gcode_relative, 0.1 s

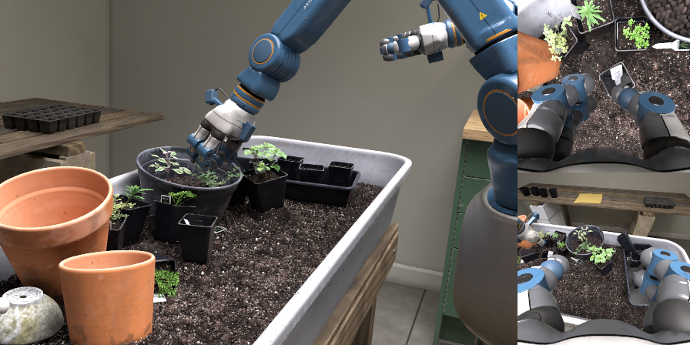R 448 146 406, 55 77 -31, 81 -59 -4, 78, tips 0 -51 116, 15 49 117, -15 49 117. L 365 576 197, 21 45 -87, 50 -81 -30, 16, tips 0 20 116, 15 -18 118, -15 -19 118. Camera -673 929 455, 89 -39 -25, -39 -92 6

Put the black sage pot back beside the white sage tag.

T1 G91 G1 X0.0 Y0.0 Z0.0 A0.0 B0.0 C0.0 S78.5
T2 G91 G1 X-7.2 Y2.1 Z-5.2 A-1.0 B-2.1 C3.9 S16.2
